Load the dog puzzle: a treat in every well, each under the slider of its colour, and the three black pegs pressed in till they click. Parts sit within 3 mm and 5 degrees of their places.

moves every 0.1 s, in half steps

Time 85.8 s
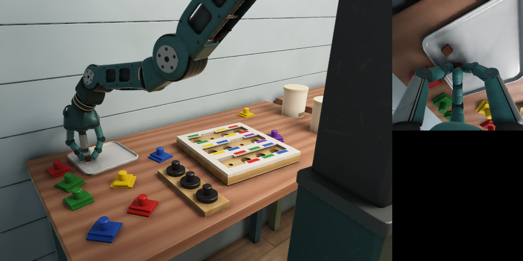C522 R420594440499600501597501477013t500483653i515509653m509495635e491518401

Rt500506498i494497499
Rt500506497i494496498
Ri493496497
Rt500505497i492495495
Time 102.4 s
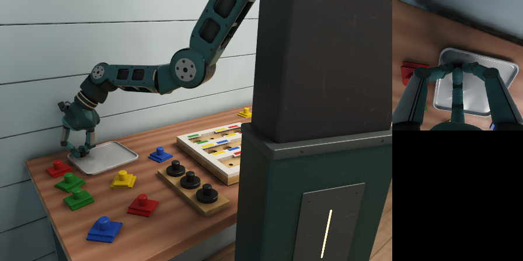C522 R414595447488599509590507542013t500483652i515509653m509495635e497528425

hold
Rt500503500i497498499
Rt500505499i495497497
Rt500506499i494497497
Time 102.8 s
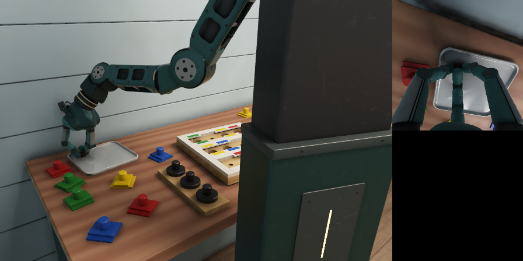C522 R415595447488599509590507542012t500484653i515508653m509495635e497528425

Rt500506498i494496496
Rt500506497i493496496
Rt500505496i492496496
hold
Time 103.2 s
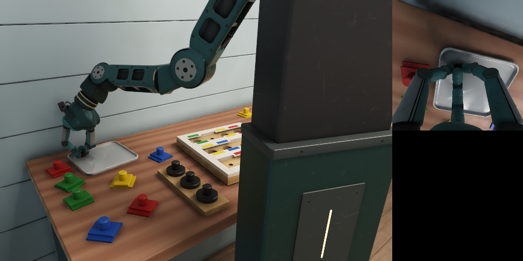C522 R415595447488599509590507542011t500485652i515508652m509495635e497528425

hold
R507482500500502500500
R520466503498504499500
R553466509498506499500
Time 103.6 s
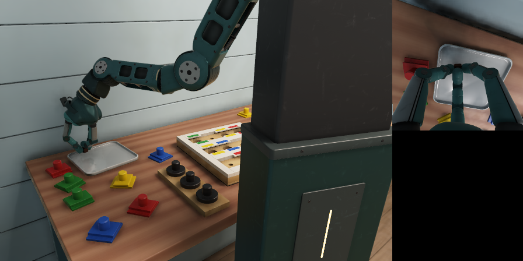C522 R418590448489599508591507541011t500485652i514508652m509495635e499529424

R585474513498510496500
R602484516496514495500
R605490516495516496500
R607496517498516496500
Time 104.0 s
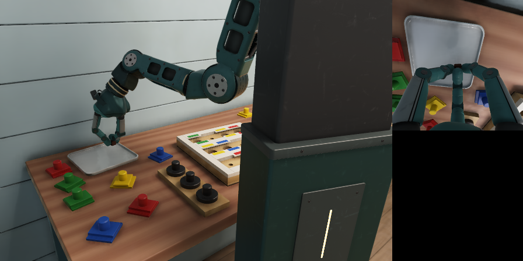C522 R440587451492599507595506531011t500485652i514508652m509495635e516536420

R604496517496516495500
R604496517496516495500
R605496516496516495500
R605496516496516495500
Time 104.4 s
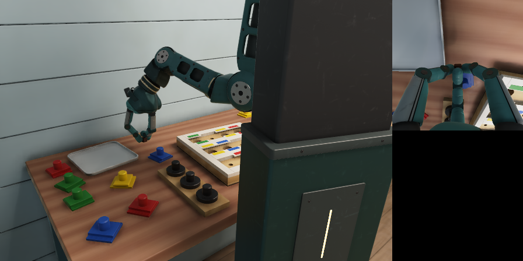C522 R463586455495600505598504519011t500485652i514508652m509495635e530539413

R605496516496516495500
R604496517496516495500
R604496517495514496500
R602498516495514496500
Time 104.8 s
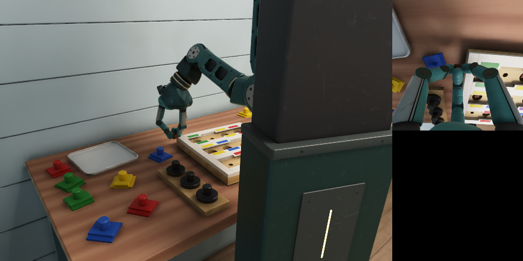C522 R486585458497600502600502507011t500485652i514508652m509495635e539539405

R598498515498512496500
R579500514498510496500
R557504510498506496500
R528504506
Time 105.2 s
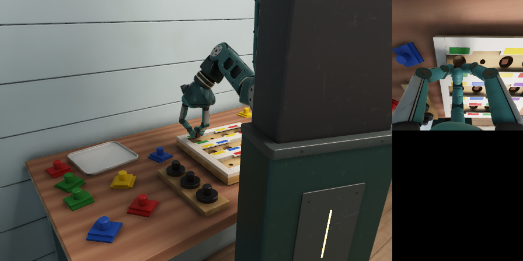C522 R501585461499600500600501501011t500485652i514508652m509495635e539538399

R508502503
hold
hold
R502510501500502500500
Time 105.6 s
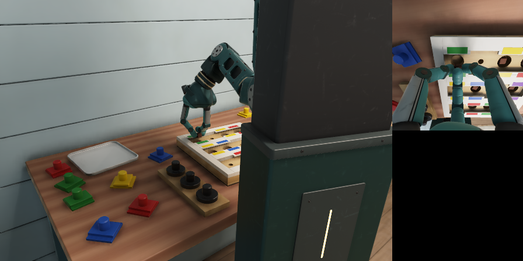C522 R501585461500600500600500501011t500485652i514508652m509495635e539538399

R502520501
R500522500
R500518500
R500510500
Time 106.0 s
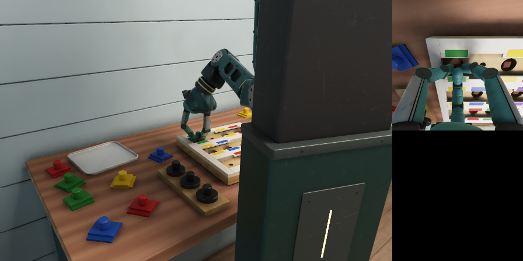C522 R502590461500600500600500500011t500485652i514508652m509495635e539538399

hold
hold
Rt500495500i504502500
Rt500491500i507504500
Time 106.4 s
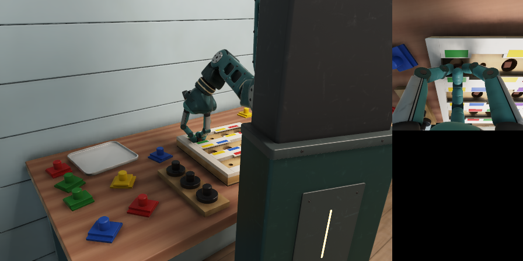C522 R502590461500600500600500500014t500482652i516509652m509495635e539538399

Rt500490500i510506500
Rt500495500i505503500
Rt500501500i499500500
Rt500505501
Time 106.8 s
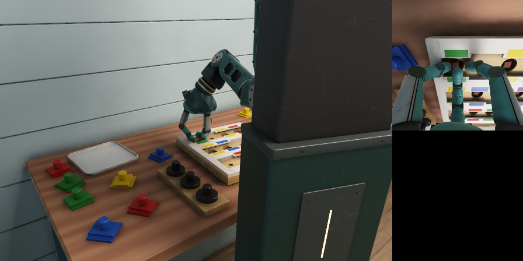C522 R502590461500600500600500500022t500477652i521512652m509495635e539538399

Ri497498500
Rt500502501
Rt500499500
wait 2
Rt500499500
R500500500501500498500
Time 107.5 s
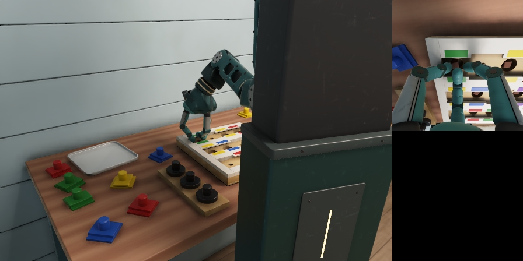C522 R502590461500600500600500500019t500479652i519511652m509495635e539538399

R504500501505500494500
R510498503507500488500
R512498504509500484500
R510498503509500484500
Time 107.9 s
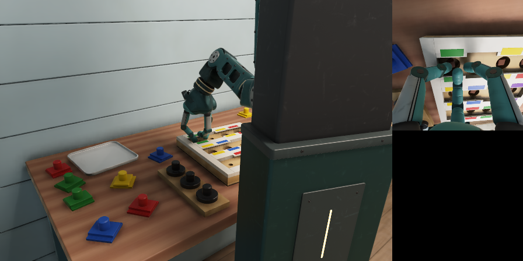C522 R504590462508600505600492500019t500478652i519511652m509495635e540538398

R506502502506500489500
R502506501
R502506504
R502502507
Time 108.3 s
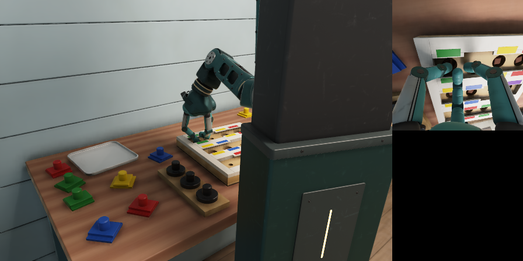C522 R505590462512599507599488500018t500479652i519511652m509495635e541538398

R502498504
R499494502499500502500t500499501
R492488497497500508500
R486484495493500512500
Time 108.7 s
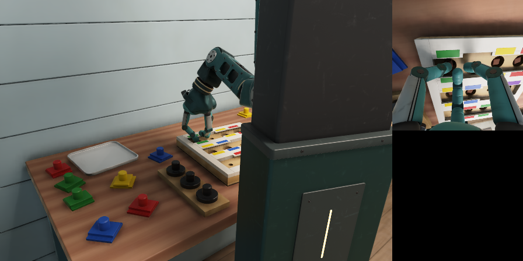C522 R504589463510599506600490500019t500478653i519511652m509495635e540538398

R486486492491500516500
R486490495491500516500
R491494496
R496498499498500503500
